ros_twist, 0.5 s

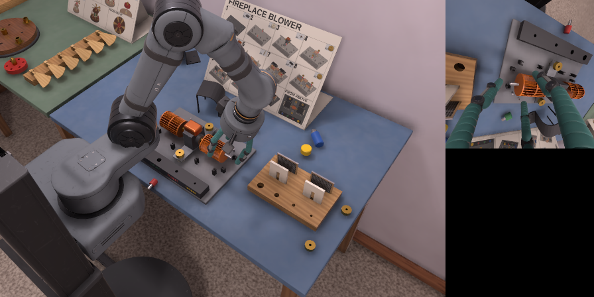R 412 -123 79, 0 34 -94, -86 48 17, 78. Base. Camera -144 -595 940, 49 43 -76, 63 -78 -3

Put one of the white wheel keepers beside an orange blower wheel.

twist: {linear: {x: 0.021, y: -0.136, z: 0.083}, angular: {x: -0.29, y: 0.36, z: -1.35}}
gripper: {position: 0.081}
cmd_vel: {linear: {x: 0.000, y: 0.000}, angular: {z: 0.000}}
